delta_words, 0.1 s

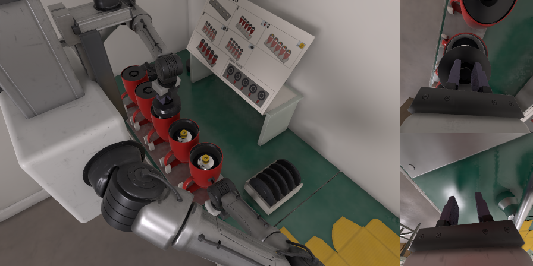R 72 890 341, 0 100 0, 88 0 47, 36. L -137 659 717, -21 96 20, 71 0 71, 25. Base. Camera 1691, 0 78 63, 100 0 0

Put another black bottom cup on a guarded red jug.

R right 0 L left 4 down 2 away 4 tipaway 0 close 24 B500500500
